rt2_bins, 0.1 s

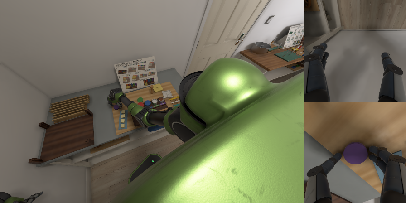R 703 -171 29, 0 0 -100, -85 -52 0, 68, tips 0 -43 146, 12 42 146, -12 42 147. L 407 530 84, 11 8 -99, -86 50 -6, 126, tips 0 75 145, 12 -74 147, -12 -74 147. Base. Head -45 55. Camera 85 -49 871, 40 -40 -82, -70 -71 0

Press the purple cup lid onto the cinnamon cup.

0 128 128 128 128 128 128 124 128 130 128 128 126 128 128 126 128 128 128 128 128 128 128 0 128 128 128 128 128 128 128 128 128 128 128 128 128 128
